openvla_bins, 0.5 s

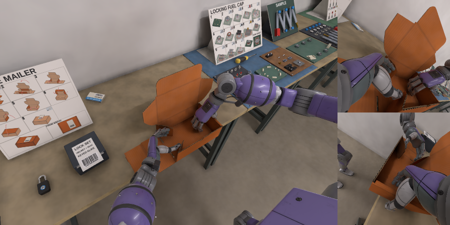R 172 58 837, 17 54 83, -85 50 -16, 56, tips 15 9 124, 21 79 125, 4 81 125, -13 83 122. L 14 105 746, 79 -24 57, 56 65 -51, 65, tips 15 -7 124, 21 -87 125, 4 -87 125, -12 -88 122. Base. Camera 1520, 3 -64 -77

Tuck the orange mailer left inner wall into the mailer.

128 128 128 128 128 128 154 128 130 128 128 130 128 128 128 128 128 128 128 137 124 133 128 128 128 216 129 135 128 128 124 128 128 122 128 128 124 128 128 128 128
